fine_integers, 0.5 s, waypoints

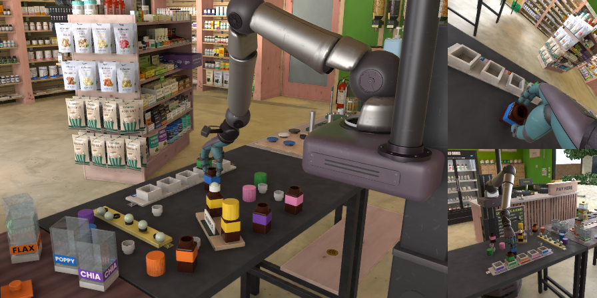R 624 -99 72, -1 0 -100, 98 -21 -1, 48, tips 15 15 124, 24 78 125, 7 78 125, -10 40 66, -21 39 59. Base. Camera -285 916 582, 62 -73 -30, -76 -65 0
62446,-9933,7229,-24455,-19660,57,4826,1492,1473,12438,2385,7794,12534,665,7803,12547,-972,4006,6587,-2110,3889,5940,0,0,0

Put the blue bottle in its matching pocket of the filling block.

62455,-9854,5876,-24468,-19674,25,2329,1499,2092,12439,2386,6981,12536,664,6989,12547,-979,4014,6524,-2083,3889,5938,-2,14,0
